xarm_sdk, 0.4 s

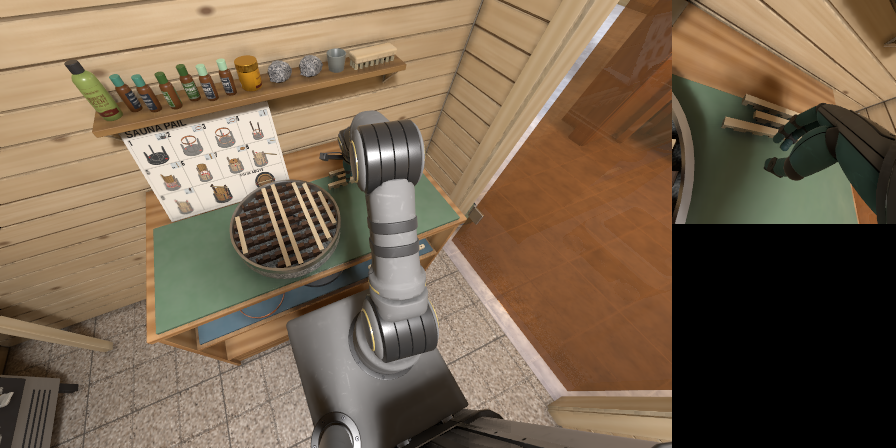R 547 -131 105, -13 9 -99, 84 -52 -16, 20, tips 13 23 105, 20 56 106, 5 55 105. Base. Head -22 56. Camera 6 132 720, 51 -21 -83, -37 -93 0
arm.set_servo_cartesian([546.6, -131.4, 105.2, -170.8, -0.3, 58.1])
arm.set_gripper_position(210)
arm.move_thumb(12.6, 22.7, 104.8)
arm.move_index(19.9, 55.6, 105.5)
arm.move_middle(5.5, 54.8, 104.9)
base.move(0.0, 0.0, 0.0)
head.move(-22.0, 56.3)

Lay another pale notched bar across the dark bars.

arm.set_servo_cartesian([583.9, -195.6, 86.9, -187.3, 0.1, 84.9])
arm.set_gripper_position(208)
arm.move_thumb(12.7, 22.6, 104.8)
arm.move_middle(5.5, 54.7, 105.0)
base.move(0.0, -0.2, 0.0)
